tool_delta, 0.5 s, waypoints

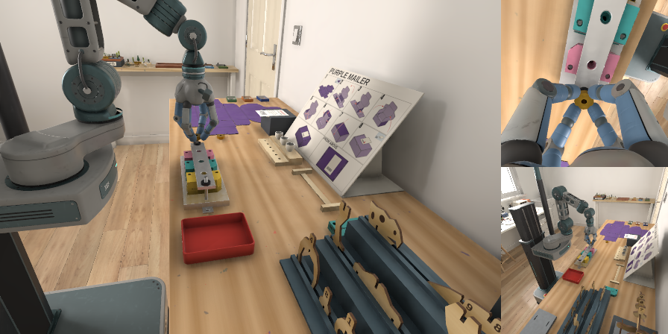R -144 295 768, 0 100 0, -96 0 27, 23, tips 0 -22 157, 21 0 157, 0 20 158, -21 0 157. Base. Camera 1186, 2 46 89, 100 -5 0

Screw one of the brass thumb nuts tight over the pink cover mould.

R500500505500500502485t500508496i486500493m500485493r515500493 B500500500
